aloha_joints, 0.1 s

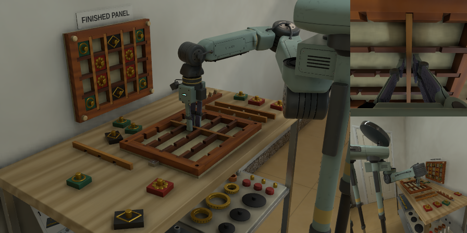R joints 62 107 -81 129 -73 86 68, 588 28 36, 1 -1 -100, -1 -100 1, 20. Torso joints 619. Base. Camera -95 995 548, 57 -73 -38, -79 -61 -3
[1.091, 1.865, -1.420, 2.256, -1.267, 1.506, 1.183, 0.17, 0.619, 0.000, 0.000, 0.000]

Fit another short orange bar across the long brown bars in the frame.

[1.108, 1.890, -1.361, 2.235, -1.212, 1.540, 1.159, 0.17, 0.619, 0.000, 0.000, 0.000]
